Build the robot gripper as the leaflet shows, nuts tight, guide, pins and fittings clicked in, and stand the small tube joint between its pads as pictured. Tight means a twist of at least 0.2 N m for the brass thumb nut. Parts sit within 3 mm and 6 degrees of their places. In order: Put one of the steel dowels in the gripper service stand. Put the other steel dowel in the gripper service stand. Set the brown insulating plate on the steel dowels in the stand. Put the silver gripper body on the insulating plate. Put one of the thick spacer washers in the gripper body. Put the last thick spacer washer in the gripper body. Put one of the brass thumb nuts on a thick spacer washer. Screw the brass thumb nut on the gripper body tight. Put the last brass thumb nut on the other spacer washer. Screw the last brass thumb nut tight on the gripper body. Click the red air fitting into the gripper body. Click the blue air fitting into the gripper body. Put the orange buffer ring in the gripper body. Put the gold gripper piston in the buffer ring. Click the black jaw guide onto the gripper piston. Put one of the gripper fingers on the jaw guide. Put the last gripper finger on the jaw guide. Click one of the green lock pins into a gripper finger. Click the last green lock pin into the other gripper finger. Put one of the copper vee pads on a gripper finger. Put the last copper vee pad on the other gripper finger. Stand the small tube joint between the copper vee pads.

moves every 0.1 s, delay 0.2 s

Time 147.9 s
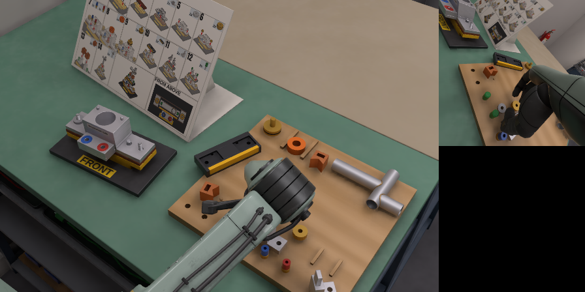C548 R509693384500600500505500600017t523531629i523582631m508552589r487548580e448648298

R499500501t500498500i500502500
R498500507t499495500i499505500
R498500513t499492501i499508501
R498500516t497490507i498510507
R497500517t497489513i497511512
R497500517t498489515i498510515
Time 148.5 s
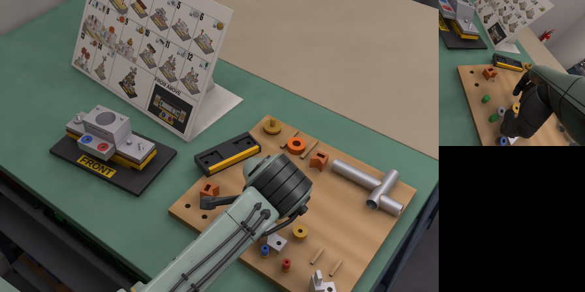C548 R508693387500600500505500600025t522526629i522587631m508552589r487548580e448648299

R497500515t500492512i499507511
R498499509t502496507
hold
Rt502500501
hold
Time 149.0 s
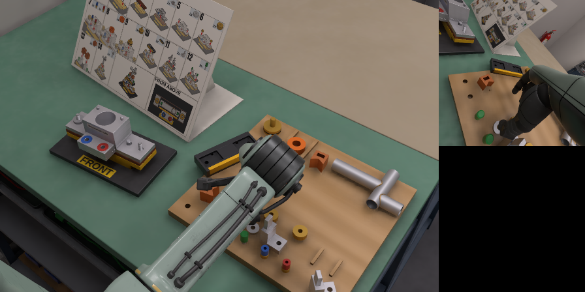C548 R507693395500600500505500600048t520510648i519602649m508552589r487548580e451647303

Rt498500499
hold
R501501500t498500500
R502506500
R502510499
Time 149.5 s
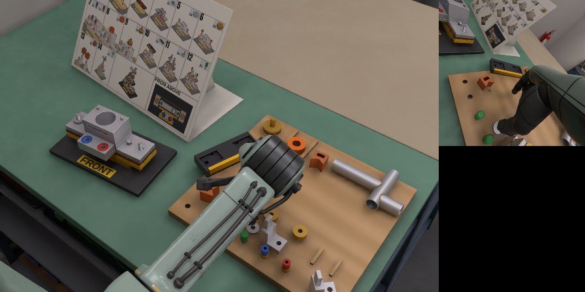C548 R507693395500600500505500600047t520511648i519602650m508552589r487548580e451647303

R501511499
R501508500
R500505501
R500502502
R500502507
